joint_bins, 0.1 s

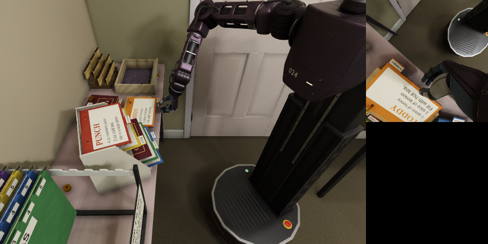R joints 70 69 -119 100 41 -40 -95, 426 -394 803, 78 -32 -54, -50 21 -84, 13, tips 12 27 104, 20 52 105, 5 52 105, -9 34 56, -18 33 50. Torso joints 721. Base. Camera 662 337 1466, -31 -64 -70, -91 41 3

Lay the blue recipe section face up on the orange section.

127 127 130 134 121 124 132 41 128 128 128 128 128 128 128 128 128 128 128 128 128 128 128 128 128 128 128
